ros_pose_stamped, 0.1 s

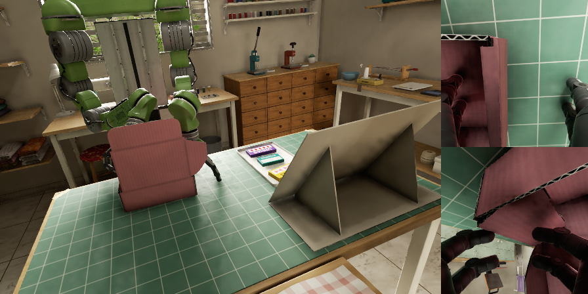R 477 -71 86, 59 -39 -70, 55 83 0, 41, tips 18 -29 130, 18 28 131, -18 28 130, -18 -27 130. L 485 151 14, 1 0 -100, -2 100 0, 126, tips 18 74 147, 18 -74 146, -18 -74 146, -18 74 146. Base. Camera 1206 88 453, -89 19 -41, 25 96 -9
right_pose: {position: {x: 0.4767, y: -0.0706, z: 0.0856}, orientation: {x: 0.266, y: 0.884, z: -0.111, w: 0.369}}
right_gripper: {position: 0.0410}
right_thumb: {thumb_x: 0.0181, thumb_y: -0.0293, thumb_z: 0.1304}
right_index: {index_x: 0.0184, index_y: 0.0277, index_z: 0.1308}
right_middle: {middle_x: -0.0184, middle_y: 0.0276, middle_z: 0.1304}
right_ring: {ring_x: -0.0184, ring_y: -0.0272, ring_z: 0.1304}
left_pose: {position: {x: 0.4851, y: 0.1508, z: 0.0141}, orientation: {x: -0.009, y: 1.000, z: -0.002, w: 0.006}}
left_gripper: {position: 0.1261}
left_thumb: {thumb_x: 0.0180, thumb_y: 0.0740, thumb_z: 0.1470}
left_index: {index_x: 0.0184, index_y: -0.0743, index_z: 0.1464}
left_middle: {middle_x: -0.0184, middle_y: -0.0736, middle_z: 0.1465}
left_ring: {ring_x: -0.0184, ring_y: 0.0740, ring_z: 0.1465}
base: {forward: 0.0000, left: 0.0000, turn_left: 0.000}

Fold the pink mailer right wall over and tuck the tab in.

right_pose: {position: {x: 0.4775, y: -0.0661, z: 0.0855}, orientation: {x: 0.267, y: 0.884, z: -0.111, w: 0.368}}
right_gripper: {position: 0.0384}
right_thumb: {thumb_x: 0.0191, thumb_y: -0.0259, thumb_z: 0.1293}
right_index: {index_x: 0.0184, index_y: 0.0280, index_z: 0.1309}
right_middle: {middle_x: -0.0184, middle_y: 0.0279, middle_z: 0.1306}
right_ring: {ring_x: -0.0184, ring_y: -0.0276, ring_z: 0.1305}
left_pose: {position: {x: 0.4824, y: 0.1526, z: 0.0001}, orientation: {x: -0.013, y: 0.999, z: 0.031, w: 0.001}}
left_gripper: {position: 0.1172}
left_thumb: {thumb_x: 0.0184, thumb_y: 0.0743, thumb_z: 0.1465}
left_index: {index_x: 0.0184, index_y: -0.0603, index_z: 0.1513}
left_middle: {middle_x: -0.0184, middle_y: -0.0706, middle_z: 0.1485}
left_ring: {ring_x: -0.0184, ring_y: 0.0745, ring_z: 0.1463}
